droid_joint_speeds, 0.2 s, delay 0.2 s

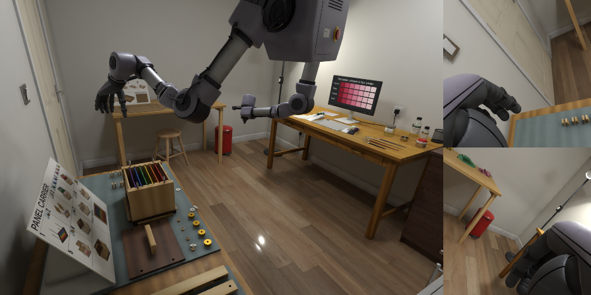R joints -3 -7 81 -64 -55 79, 464 -328 231, 17 -27 -95, 57 -76 32, 12, tips 15 34 124, 22 60 125, 5 61 126, -11 40 66, -27 38 60. L joints 17 28 98 24 -78 9, 559 435 405, 0 0 -100, -100 -9 0, 91, tips 15 6 124, 25 -99 126, 5 -101 125, -16 -100 122, -39 -98 105. Torso joints 788. Base. Camera -397 884 669, 60 -70 -39, -75 -66 2

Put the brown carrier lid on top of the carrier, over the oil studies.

[0.00, 0.00, 0.00, 0.00, 0.00, 0.00, 0.87, 0.000, 0.000, 0.000, 0.000, 0.000, 0.000, 0.000, 0.000, 0.000, 0.000, 0.000, 0.000, 0.000, 0.000, 0.000, -0.72, 0.17, 0.15, -0.27, 0.46, 0.77, 0.38, 0.000, -0.032, 0.002, -0.003, 0.032, -0.001, 0.000, 0.036, 0.000, 0.003, 0.034, 0.000, 0.007, 0.026, 0.008, 0.000, 0.000, 0.000, 0.00]
